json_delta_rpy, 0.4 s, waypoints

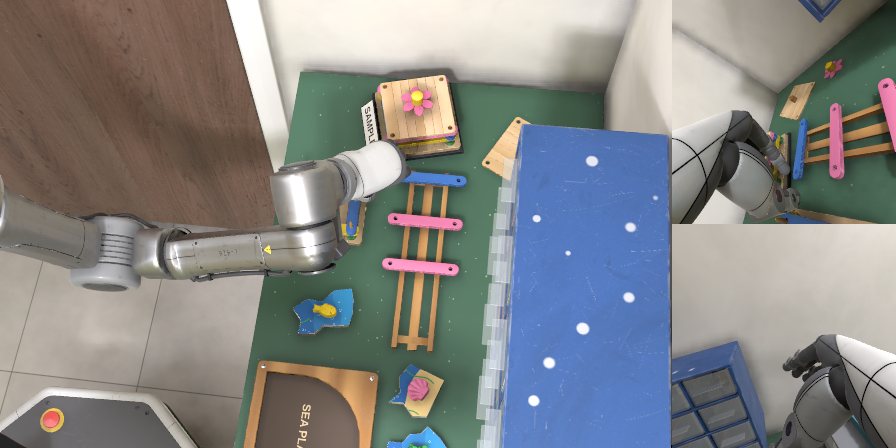R 580 -92 397, 53 58 -62, 81 -56 17, 104, tips 9 -10 133, 25 112 135, 7 113 135, -11 113 131. L 564 475 63, -5 34 -94, -84 -52 -14, 9, tips 16 -32 134, 17 -69 136, 7 -47 80, -11 -43 71. Base. Camera 649 -185 1348, -10 41 -90, 99 9 -7

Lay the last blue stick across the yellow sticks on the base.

{"right": {"position": {"x": 0.2, "y": -0.2, "z": -0.4}, "rotation": {"roll": 0.0, "pitch": 0.1, "yaw": 0.0}}, "left": {"position": {"x": 34.1, "y": 17.4, "z": 0.8}, "rotation": {"roll": -10.8, "pitch": -6.4, "yaw": 24.7}, "grip": 0.08, "thumb": {"thumb_x": 0.6, "thumb_y": -0.6, "thumb_z": 0.0}, "index": {"index_x": -0.2, "index_y": 0.3, "index_z": 0.0}, "middle": {"middle_x": -0.3, "middle_y": -0.1, "middle_z": -0.5}, "ring": {"ring_x": 0.0, "ring_y": 0.0, "ring_z": 0.1}}, "base": {"forward": 0.0, "left": -0.1, "turn_left": 0.0}}
